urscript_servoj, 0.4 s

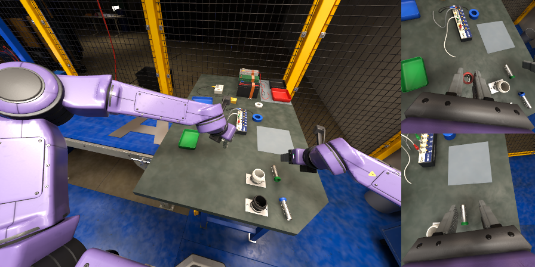R joints 98 69 84 123 44 78 30, 540 -243 961, 57 7 -82, 12 -99 0, 50. L joints 133 25 56 110 74 50 50, 550 12 1023, 57 -27 -78, -43 -91 1, 25. Torso joints 706. Camera 130 19 1426, 70 17 -70, 24 -97 0
servoj([1.7043, 1.2114, 1.4600, 2.1428, 0.7634, 1.3656, 0.5218]) # right
rq_move(120) # right
servoj([2.3163, 0.4445, 0.9745, 1.9201, 1.2909, 0.8720, 0.8680]) # left
rq_move(187) # left
set_torso([0.706])

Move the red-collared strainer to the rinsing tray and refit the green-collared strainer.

servoj([1.6813, 1.1613, 1.4389, 2.1548, 0.7234, 1.3782, 0.5871]) # right
servoj([2.3603, 0.5848, 0.8370, 1.8816, 1.2780, 0.8961, 0.8543]) # left
rq_move(255) # left
